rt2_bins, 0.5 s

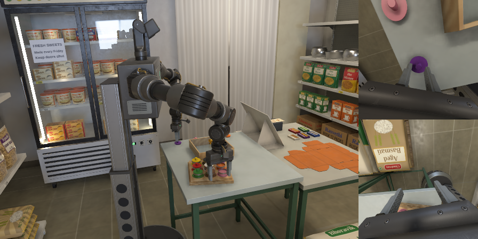R 401 -381 177, 0 0 -100, -93 -37 0, 80. L 203 393 41, 0 0 -100, -26 -96 0, 32. Camera 255 -1410 786, -2 95 -31, 100 0 -5

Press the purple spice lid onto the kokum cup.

0 128 128 128 128 128 128 69 128 127 116 128 128 128 181
